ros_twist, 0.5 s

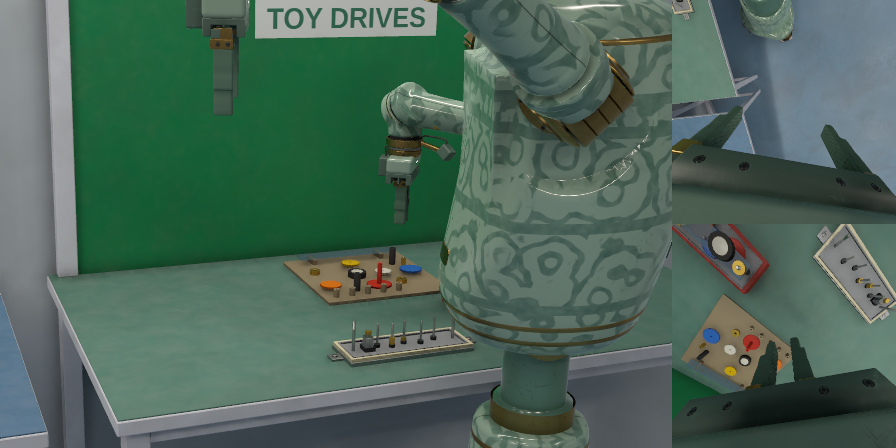R 158 -508 989, 0 1 -100, 25 97 1, 19. L 443 241 1336, 0 0 -100, 0 100 0, 110. Base. Camera 367 1528 1550, -4 -96 -27, -100 3 3

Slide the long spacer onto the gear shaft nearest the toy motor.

right_twist: {linear: {x: -0.033, y: -0.241, z: 0.015}, angular: {x: 0.00, y: 0.01, z: -0.54}}
right_gripper: {position: 0.019}
left_twist: {linear: {x: 0.000, y: 0.000, z: 0.000}, angular: {x: 0.00, y: 0.00, z: 0.00}}
left_gripper: {position: 0.110}
cmd_vel: {linear: {x: 0.000, y: 0.000}, angular: {z: 0.000}}
